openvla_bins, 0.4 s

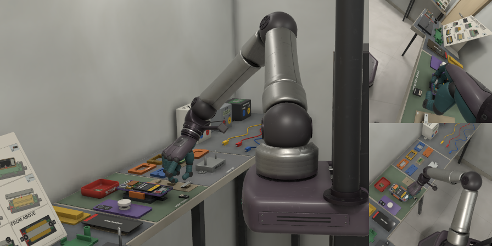R -15 175 1768, -4 97 24, -67 15 -72, 12, tips 18 28 106, 17 66 108, 6 43 74, -9 40 66, -21 39 59. Camera 638, -4 -97 -24

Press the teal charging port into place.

132 152 134 127 106 122 33 128 128 128 128 128 128 128 128 128 128 128 128 128 128 128
